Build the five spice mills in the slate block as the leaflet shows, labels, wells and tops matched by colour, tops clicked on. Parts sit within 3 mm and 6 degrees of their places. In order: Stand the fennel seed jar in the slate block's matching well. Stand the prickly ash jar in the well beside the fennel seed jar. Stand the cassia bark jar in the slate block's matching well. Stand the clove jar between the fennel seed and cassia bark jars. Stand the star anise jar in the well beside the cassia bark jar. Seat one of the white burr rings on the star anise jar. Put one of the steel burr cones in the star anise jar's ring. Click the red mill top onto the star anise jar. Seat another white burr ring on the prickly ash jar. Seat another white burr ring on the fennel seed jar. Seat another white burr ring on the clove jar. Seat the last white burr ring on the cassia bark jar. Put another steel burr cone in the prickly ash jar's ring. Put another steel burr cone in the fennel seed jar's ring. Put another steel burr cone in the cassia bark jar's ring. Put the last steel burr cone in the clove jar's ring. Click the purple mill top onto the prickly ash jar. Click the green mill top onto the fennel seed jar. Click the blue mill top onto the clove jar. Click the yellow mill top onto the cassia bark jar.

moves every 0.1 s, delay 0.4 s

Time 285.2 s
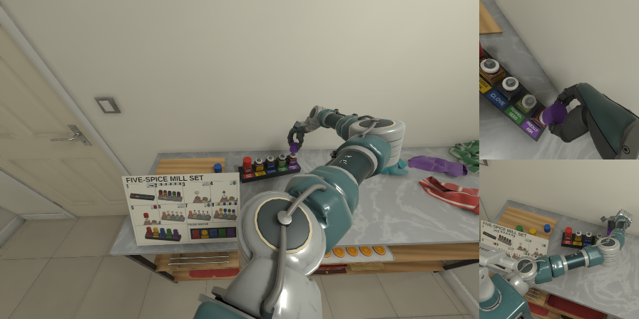C545 R576636414507599486460515590036t515521624i523572626m505571625r490543556l478542551e581558322 E430545

R497500500
hold
R497499500
hold
hold
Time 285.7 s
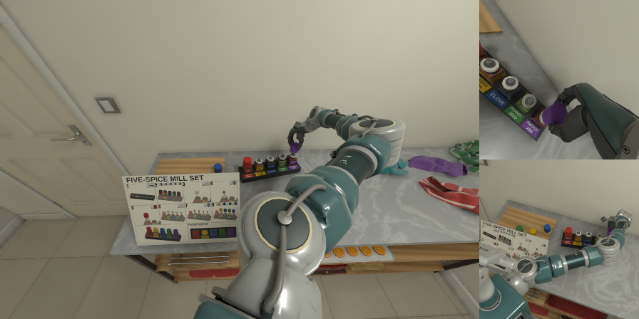C545 R576636414507599486460515590036t515521624i523572626m505571625r490543556l478542551e581558322 E430545

R498500498
R499504498
R500507499
R499508499500500501500
R498508499
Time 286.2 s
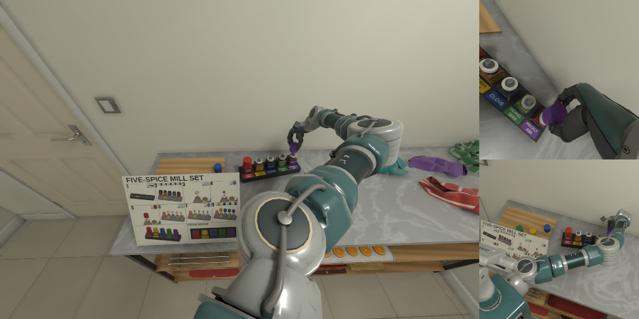C545 R576636415507599486460515590036t515521624i523572626m505571625r490543556l478542551e580558322 E430545

R498507499
R498506498
R498504498
R499502498
